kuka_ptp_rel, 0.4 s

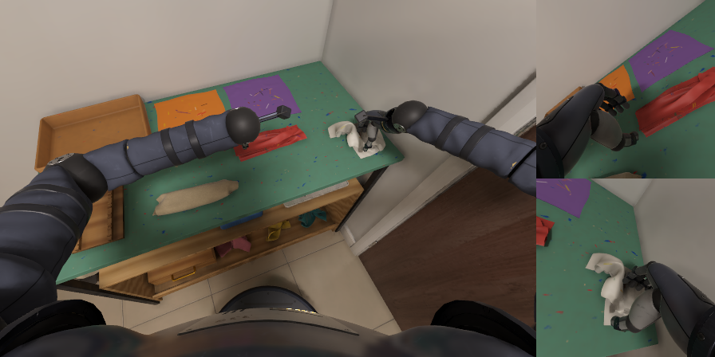R joints 63 52 -82 85 46 -45 52, 632 -310 831, 2 4 -100, 100 -5 1, 65, tips 14 7 124, 22 87 126, 4 87 126, -12 87 122, -28 89 109. L joints 58 24 -76 101 17 -95 91, 580 79 892, 15 1 -99, -91 -38 -14, 45, tips 15 -17 124, 21 -77 125, 4 -77 125, -12 -77 122, -27 -79 110. Torso joints 708. Base. Head 0 58. Camera 119 0 1405, 53 0 -85, 0 -100 0

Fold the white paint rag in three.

R: PTP_REL {A1 -0.54, A2 -1.01, A3 -0.61, A4 -3.46, A5 2.49, A6 4.06, A7 -5.37}
R: GRIP(64.3)
R: SET_index({index_x -1.0, index_y -0.2, index_z -1.1})
R: SET_middle({middle_x 0.0, middle_y -1.1, middle_z 0.0})
L: GRIP(44.5)
